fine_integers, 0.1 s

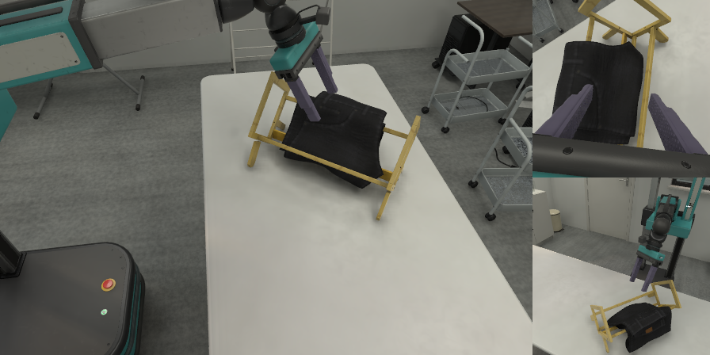R 889 47 228, 45 -11 -89, -60 -77 -21, 84. Camera 666 -653 742, 9 68 -73, 99 -13 0
88927,4653,22762,-28121,10342,-7344,8415

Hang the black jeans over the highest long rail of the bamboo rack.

88131,3551,27575,-27793,10326,-7447,9064
